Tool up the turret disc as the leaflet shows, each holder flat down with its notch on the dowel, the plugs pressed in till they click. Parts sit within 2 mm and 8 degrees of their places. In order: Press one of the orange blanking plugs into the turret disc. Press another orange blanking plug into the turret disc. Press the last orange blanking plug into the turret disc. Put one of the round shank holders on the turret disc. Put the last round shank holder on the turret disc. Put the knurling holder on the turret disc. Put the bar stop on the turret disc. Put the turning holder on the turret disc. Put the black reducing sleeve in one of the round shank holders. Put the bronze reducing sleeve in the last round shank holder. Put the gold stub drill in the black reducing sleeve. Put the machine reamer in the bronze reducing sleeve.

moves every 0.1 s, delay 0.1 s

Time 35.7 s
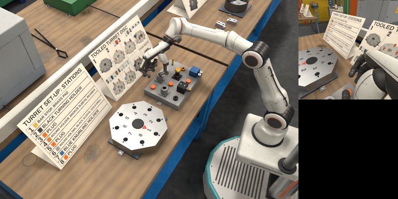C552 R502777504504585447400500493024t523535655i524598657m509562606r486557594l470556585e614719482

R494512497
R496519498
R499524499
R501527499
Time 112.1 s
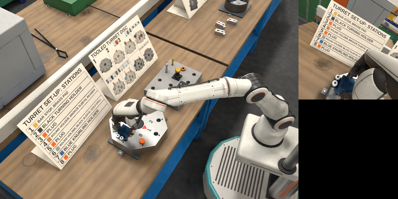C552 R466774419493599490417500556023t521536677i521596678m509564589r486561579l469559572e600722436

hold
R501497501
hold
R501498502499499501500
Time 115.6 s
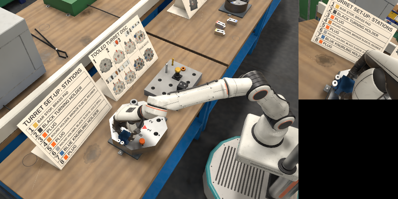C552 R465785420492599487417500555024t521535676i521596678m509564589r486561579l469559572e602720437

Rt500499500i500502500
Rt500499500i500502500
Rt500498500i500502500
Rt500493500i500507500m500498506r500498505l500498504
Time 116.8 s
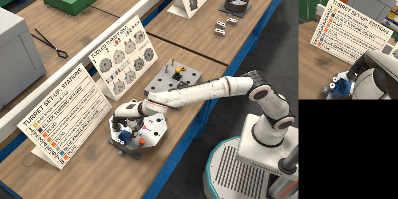C552 R466778421491599487418500557036t521526677i522606678m509561605r486557592l469556583e603720438

R523482533495513504500i500496499
R526491537494515504500t501513498i501488498m500500497r500501497l501500498
R528497539494516505500t500502500i500497500m499500500r499500500l501500500
R528498539495517506500t500509499i500492499m500500498r500500498l500500498
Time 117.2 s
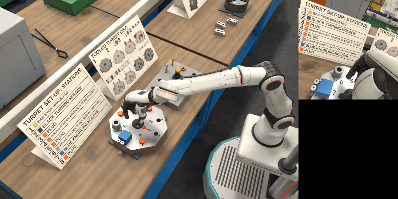C552 R475772435481596481431500572024t522535676i522598677m509561603r486557592l470556583e615712443

R528499539496517506500t499495501i499505501m500500502r500500502l500500502
R528500539496516505500
R528501538496516505500
R528501538497517506500
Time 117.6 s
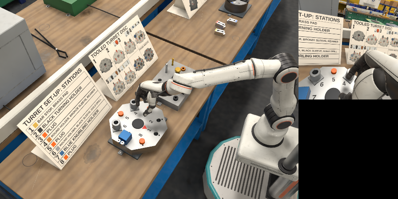C552 R487772452467592480450501587028t521532677i522601678m509561605r486557594l470556585e629706447

R528500537498517507500
R529500537498517507500
R528500537498517507500
R527501538499517507500
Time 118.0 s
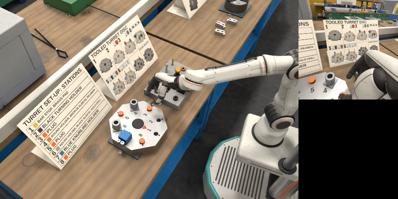C552 R498772468452587486474501596030t521531677i521602678m509561605r486557594l470556585e642703449

R527501536499516506500
R527501536500517506500
R527500537500517507500
R526501536501517508500
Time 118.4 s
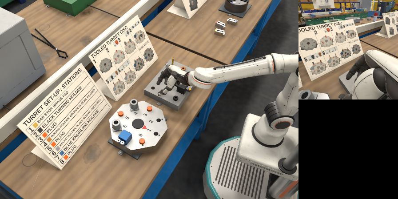C552 R509772484441581498498501600030t521531677i521602678m509561605r486557594l470556585e652702450

R526501535501517507500
R526502535502517507500
R526501535502518507500
R524501535502517507500
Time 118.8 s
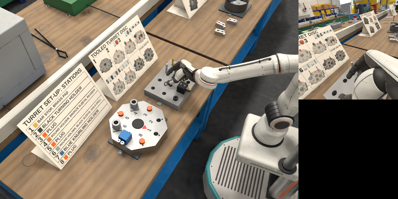C552 R521773500433573515522501598030t521531677i521602678m509561605r486557594l470556585e658702450

R524502535503517507500
R524503534504517507500
R521504530504516506500
R518506526503514505500
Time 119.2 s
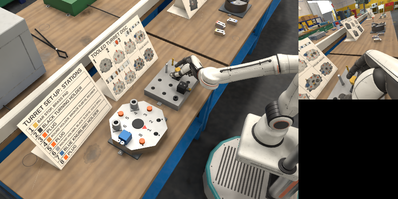C552 R531773515431564534544501590030t521531677i521602678m509561605r486557594l470556585e660702450

R513510520503510504500
R509512513502507502500
R504508506
hold
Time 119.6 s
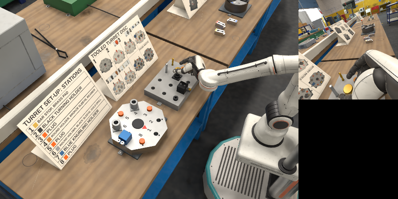C552 R536777523433560544556501583030t521531677i521602678m509561605r486557594l470556585e657702450

hold
R500500500
R500501500
R500506500500501500500
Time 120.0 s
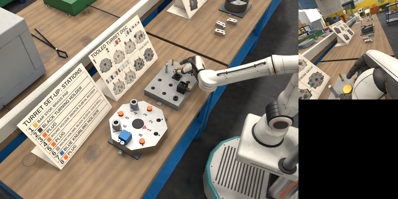C552 R536777524434560545556500583030t521531677i521602678m509561605r486557594l470556585e656702450

R500512500
R500513500
R500510500
R501506500
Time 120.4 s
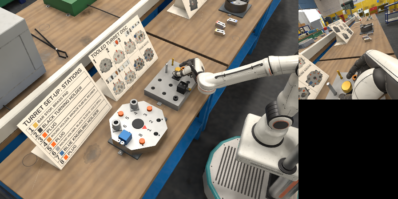C552 R536782524434560545557500582030t521531677i521602678m509561605r486557594l470556585e653702451

R501502500
hold
Rt501504500i500497500
Rt501507500i500495500
Rt500506500i500495500
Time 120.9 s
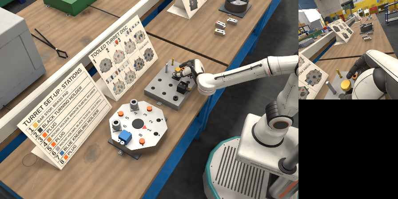C552 R536783523434560545557500582029t521532677i521602678m509561605r486557594l470556585e653702451

Rt500505500i500495500
Rt500504500i500495500
Rt500504500i500495500
Rt500504500i500494500
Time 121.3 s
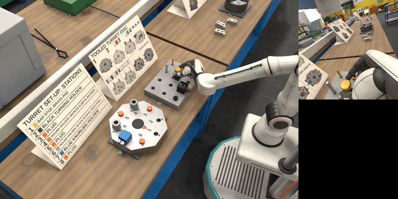C552 R536783523434560545557500582018t522539677i522595678m509561605r486557594l470556585e653702451

Rt499500500i500494500
Rt500506498i500494498r500500499l500500499
Rt501518495i502483495m500500496r500500496l500500497
Rt503529491i504473490m500499495l501500496
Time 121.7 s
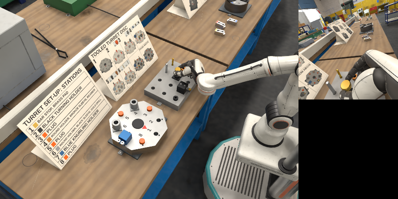C552 R536783524434560545557500582015t521541677i522592678m509561605r486557593l470556584e653702451

Rt503531490i505471489m500500495r500500496l501501496
Rt503531490i505470489m500500495r500500496l501501496
Rm500500495r500500496
Rm500500496r500501496l501501497
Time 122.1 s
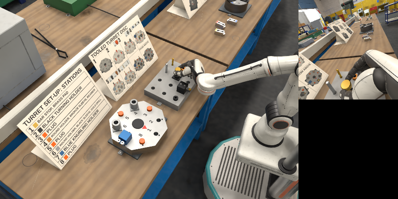C552 R536783523434560545557500582013t522542676i522591678m509562598r486557588l470557579e652702451

Rm500500496r500501496l500501497
Rm500500496r500501496l500501497
Rm500500496r499501496l500501497
Rm500501497l500501497
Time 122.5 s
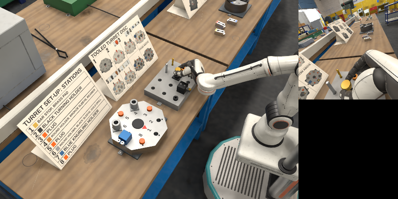C552 R536783523434560545557500582013t522542676i522591678m510561593r486558583l470558575e653702451

Rm500502498r499502498
R500500499
Rm500501498r500502499
hold
hold
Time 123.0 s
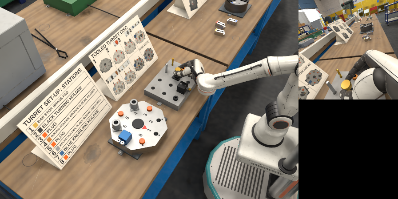C552 R536783523434560545557500582014t522543676i521591678m510564589r486560580l469559573e652702451

R500493500
R500486500
R501479500
R502474499
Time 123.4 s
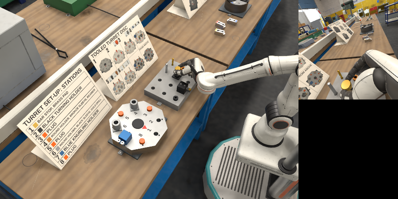C552 R536780523434560545557500582014t521542676i521591678m510564589r486561580l469559573e653702451

R500469497
R498466492
R494469479
R489474465501500501500
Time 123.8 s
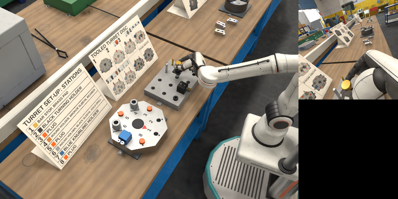C552 R535767521434560545557501582014t520542676i521591678m510564589r486561580l469559573e658702450

R485484454
R483493449
R483498448
R483500447
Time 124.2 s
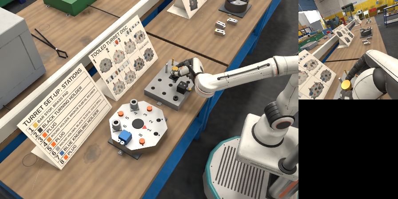C552 R528762500434560546557500582014t520542676i521591678m510564589r486561580l469559573e655702450

R483500448
R483500447
R483499448
R483499448
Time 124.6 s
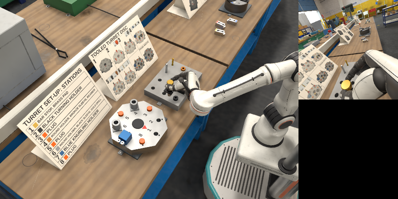C552 R520762478435560546558500582014t520542676i521591678m510564589r486561580l469559573e644702447

R483500447
R483499447
R484499447
R484499449
